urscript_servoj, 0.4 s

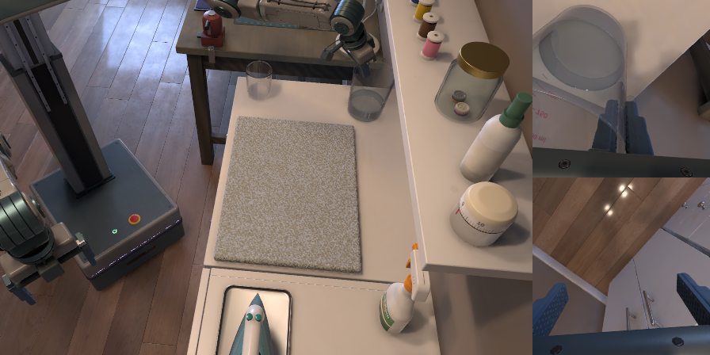R joints 48 0 68 0 -116 0, 725 -239 150, 0 0 -100, 0 100 0, 110. L joints 36 39 61 14 -84 53, 651 703 108, 19 38 -90, -95 32 -6, 7. Torso joints 862. Camera 1216 -183 929, -44 41 -80, 65 76 3
servoj([0.8368, 0.0007, 1.1845, 0.0007, -2.0192, 0.0000]) # right
rq_move(0) # right
servoj([0.6303, 0.6878, 1.0688, 0.2411, -1.4688, 0.9272]) # left
rq_move(238) # left
set_torso([0.862])

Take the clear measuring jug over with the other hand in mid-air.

servoj([0.8358, 0.0014, 1.1869, 0.0018, -2.0200, -0.0001]) # right
servoj([0.6357, 0.6917, 1.0820, 0.2422, -1.4889, 0.9253]) # left
rq_move(254) # left
